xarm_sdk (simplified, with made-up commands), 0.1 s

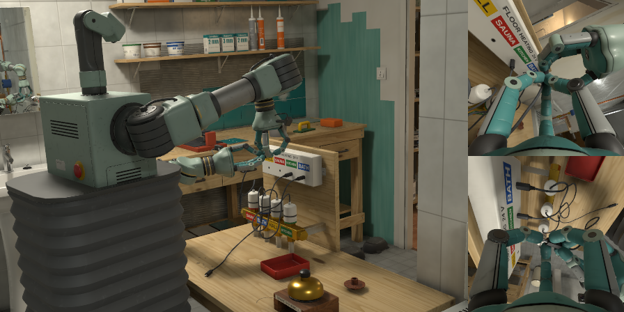R 566 -89 305, 9 -5 -99, -86 50 -10, 12, tips 0 -14 131, 12 7 131, -12 7 131. L 533 -69 310, 84 -53 10, -1 17 99, 0, tips 0 3 145, 9 -5 145, -10 -5 145. Base. Camera -637 -1254 662, 65 73 -20, 74 -67 -6
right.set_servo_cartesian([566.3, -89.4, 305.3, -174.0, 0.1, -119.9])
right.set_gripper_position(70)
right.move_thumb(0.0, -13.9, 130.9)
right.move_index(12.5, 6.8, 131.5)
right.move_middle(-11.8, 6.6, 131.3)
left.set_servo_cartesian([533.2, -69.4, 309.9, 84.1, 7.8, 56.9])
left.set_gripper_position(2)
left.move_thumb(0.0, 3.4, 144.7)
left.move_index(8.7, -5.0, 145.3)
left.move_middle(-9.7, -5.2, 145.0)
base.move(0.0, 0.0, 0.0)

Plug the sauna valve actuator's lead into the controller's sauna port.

right.set_servo_cartesian([566.2, -89.3, 305.2, -174.0, 0.1, -119.9])
right.set_gripper_position(0)
right.move_thumb(0.0, -11.7, 129.4)
right.move_index(6.0, 4.5, 127.6)
right.move_middle(-6.3, 3.8, 127.8)
left.set_servo_cartesian([533.2, -69.6, 310.2, 84.0, 7.8, 56.8])
left.set_gripper_position(76)
left.move_thumb(0.0, 16.6, 145.7)
left.move_index(14.7, -8.4, 145.8)
left.move_middle(-14.7, -8.6, 145.5)
